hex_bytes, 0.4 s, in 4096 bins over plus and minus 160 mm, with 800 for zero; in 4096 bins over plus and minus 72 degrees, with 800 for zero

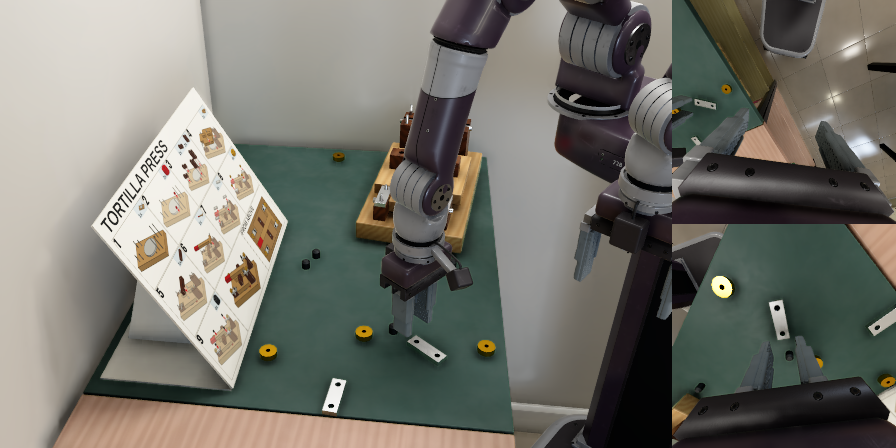R 107 695 788, 0 100 1, -74 1 -68, 33. L 343 546 675, 0 100 0, 73 0 -68, 94. Base. Camera 1602, 0 56 83, 100 1 0

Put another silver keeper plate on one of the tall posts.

7F97FB8557FF8087F8A698057FF7FE800800800000800800800
